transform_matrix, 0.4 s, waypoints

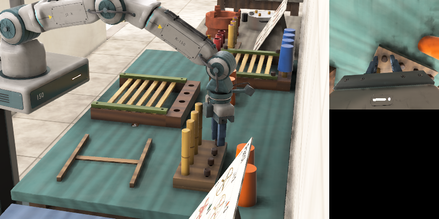R 752 7 833, 0 -1 -100, 68 -73 1, 35. Base. Camera 1252 -1343 1542, -41 82 -40, 89 45 0
matrix: 0.735 0.679 0.004 0.752 0.679 -0.735 -0.005 0.007 -0.001 0.006 -1.000 0.833; gripper: 0.035
base: 0.000 0.000 0.000

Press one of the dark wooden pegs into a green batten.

matrix: 0.735 0.678 0.003 0.751 0.679 -0.735 -0.005 0.006 -0.001 0.006 -1.000 0.833; gripper: 0.000
base: 0.001 0.000 -0.001
